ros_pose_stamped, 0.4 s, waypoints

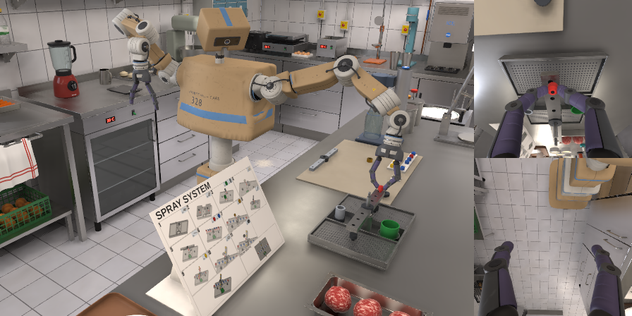R 288 -191 289, 0 0 -100, 0 100 0, 126, tips 0 -74 146, 0 74 147. L 93 765 112, 28 -1 -96, 1 100 -1, 12, tips 0 14 145, 0 -14 146. Base. Camera 1448 1066 774, -76 -51 -40, -56 83 1
right_pose: {position: {x: 0.2878, y: -0.1911, z: 0.2894}, orientation: {x: 0.000, y: -1.000, z: 0.001, w: 0.001}}
right_gripper: {position: 0.1261}
right_thumb: {thumb_x: 0.0000, thumb_y: -0.0744, thumb_z: 0.1461}
right_index: {index_x: 0.0000, index_y: 0.0736, index_z: 0.1467}
left_pose: {position: {x: 0.0930, y: 0.7651, z: 0.1120}, orientation: {x: 0.005, y: 0.990, z: -0.003, w: 0.142}}
left_gripper: {position: 0.0115}
left_thumb: {thumb_x: 0.0000, thumb_y: 0.0139, thumb_z: 0.1449}
left_index: {index_x: 0.0000, index_y: -0.0142, index_z: 0.1463}
base: {forward: 0.0000, left: 0.0000, turn_left: 0.000}

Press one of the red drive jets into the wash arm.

right_pose: {position: {x: 0.2876, y: -0.1922, z: 0.2893}, orientation: {x: -0.001, y: -1.000, z: 0.000, w: 0.001}}
left_pose: {position: {x: 0.0933, y: 0.7649, z: 0.1285}, orientation: {x: 0.005, y: 0.993, z: -0.002, w: 0.122}}
left_gripper: {position: 0.0000}
left_thumb: {thumb_x: 0.0000, thumb_y: -0.0113, thumb_z: 0.1314}
left_index: {index_x: 0.0000, index_y: 0.0239, index_z: 0.1224}
